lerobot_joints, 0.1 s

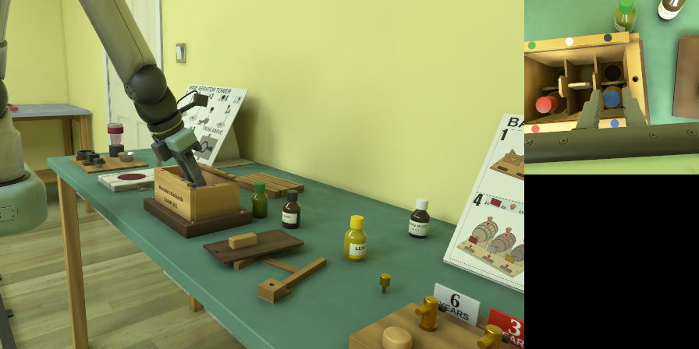R joints 77 24 46 141 42 -1 -79, 403 -185 102, 46 1 -89, 0 -100 -1, 27. Torso joints 520. Camera -11 -947 332, 60 77 -24, 79 -61 3
{"j1.pos": 76.8, "j2.pos": 24.2, "j3.pos": 45.6, "j4.pos": 140.7, "j5.pos": 42.2, "j6.pos": -0.8, "j7.pos": -79.5, "grip.pos": 25, "t1.pos": 520.3}

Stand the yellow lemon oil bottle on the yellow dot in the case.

{"j1.pos": 74.8, "j2.pos": 17.8, "j3.pos": 42.5, "j4.pos": 139.7, "j5.pos": 42.5, "j6.pos": 6.0, "j7.pos": -77.5, "grip.pos": 25, "t1.pos": 520.3}
